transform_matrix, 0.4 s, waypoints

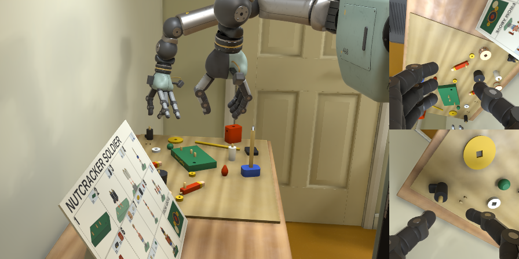R 668 -409 114, 17 15 -97, -57 82 3, 38, tips 0 -33 145, 23 101 131, 0 23 146, -23 102 130. L 517 178 301, 3 -24 -97, 100 8 1, 45, tips 0 34 144, 23 -28 147, 0 -28 147, -23 -28 147. Base. Camera 668 1180 590, -8 -94 -32, -100 8 2
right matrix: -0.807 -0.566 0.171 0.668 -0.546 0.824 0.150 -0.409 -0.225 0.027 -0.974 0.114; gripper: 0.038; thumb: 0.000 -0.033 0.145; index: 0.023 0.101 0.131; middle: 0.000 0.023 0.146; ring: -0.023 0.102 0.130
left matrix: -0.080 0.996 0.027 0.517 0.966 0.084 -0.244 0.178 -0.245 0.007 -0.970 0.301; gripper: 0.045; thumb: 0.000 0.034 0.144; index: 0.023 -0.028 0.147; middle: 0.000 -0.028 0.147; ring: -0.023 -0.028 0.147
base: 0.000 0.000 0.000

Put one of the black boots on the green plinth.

right matrix: -0.865 -0.465 0.189 0.690 -0.454 0.885 0.099 -0.416 -0.213 0.000 -0.977 0.085; gripper: 0.028; thumb: 0.000 -0.024 0.145; index: 0.023 0.102 0.130; middle: 0.000 0.022 0.146; ring: -0.023 0.103 0.129
left matrix: -0.082 0.996 0.029 0.518 0.966 0.087 -0.242 0.178 -0.244 0.008 -0.970 0.301; thumb: 0.000 0.032 0.144; index: 0.023 -0.030 0.146; middle: 0.000 -0.030 0.146; ring: -0.023 -0.030 0.146
